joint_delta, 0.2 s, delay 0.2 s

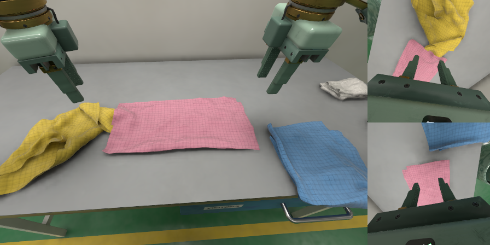R joints 132 41 -83 102 -121 129 104, 555 -185 308, 8 3 -100, -99 -6 -9, 46. L joints 138 49 -89 109 154 -127 40, 529 223 306, 8 1 -100, 92 40 7, 47. Torso joints 100. Base. Head 0 48. Camera 268 -1 488, 67 0 -74, 0 -100 0

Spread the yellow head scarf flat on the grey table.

R501499500500500501501500 L500502501500500500499500 B498585509
